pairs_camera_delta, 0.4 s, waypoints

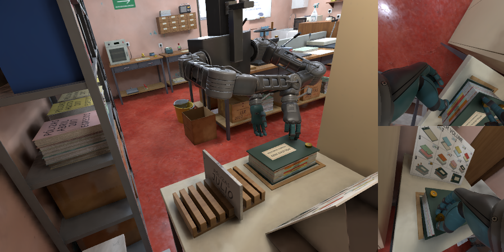R 441 41 876, 13 89 44, -26 46 -85, 17, tips 10 30 124, 25 60 126, 6 64 126, -10 40 58. L 365 17 995, 0 66 -75, -13 -75 -65, 41, tips 15 -19 124, 21 -74 125, 4 -75 125, -13 -75 121. Base. Camera 569, -12 -88 -45

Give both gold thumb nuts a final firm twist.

R: position x=-3 y=+3 z=+3 rotation rx=+0.3 ry=+0.2 rz=+0.5 grip=+45 thumb thumb_x=+5 thumb_y=-23 thumb_z=-1 index index_x=+0 index_y=+26 index_z=-1 middle middle_x=+0 middle_y=+24 middle_z=-1 ring ring_x=+0 ring_y=+0 ring_z=+6 | L: position x=-1 y=+0 z=+1 grip=-1 thumb thumb_x=+0 thumb_y=+1 thumb_z=+0 index index_x=+0 index_y=+0 index_z=+0 middle middle_x=+0 middle_y=-1 middle_z=+0 ring ring_x=+0 ring_y=+0 ring_z=+0 | base forward=+0 left=+0 turn_left=+0.0
